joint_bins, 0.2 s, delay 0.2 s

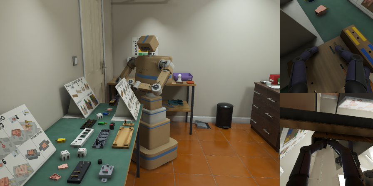R joints 38 17 -88 77 33 1 -49, 493 33 20, 71 71 1, -70 71 -7, 0, tips 0 -6 145, 0 7 145. L joints 46 16 -66 99 7 -95 161, 516 143 20, 68 21 -70, 28 -96 -1, 46, tips 0 32 146, 0 -30 146. Torso joints 415. Base. Camera 1580 1736 587, -61 -75 -24, -78 63 0

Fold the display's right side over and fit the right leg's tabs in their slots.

132 132 131 120 123 136 136 0 128 128 128 128 128 128 133 115 130 107 128 135 125 98 128 128 128 128 128 128 128 128 128 128
